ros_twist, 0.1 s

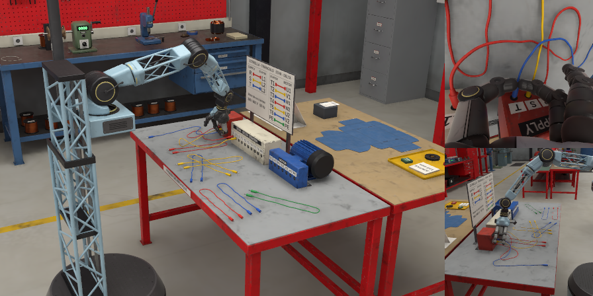R 853 348 49, 7 34 -94, -10 94 34, 0, tips 0 -14 159, 30 94 176, 0 7 160, -30 95 176. Camera -655 -2411 1222, 45 81 -38, 87 -49 0

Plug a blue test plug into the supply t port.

twist: {linear: {x: 0.013, y: 0.005, z: 0.000}, angular: {x: 0.00, y: 0.00, z: 0.00}}
gripper: {position: 0.000}
thumb: {thumb_x: 0.000, thumb_y: 0.000, thumb_z: 0.000}
index: {index_x: 0.000, index_y: 0.000, index_z: 0.000}
middle: {middle_x: 0.000, middle_y: 0.000, middle_z: 0.000}
ring: {ring_x: 0.000, ring_y: 0.000, ring_z: 0.000}
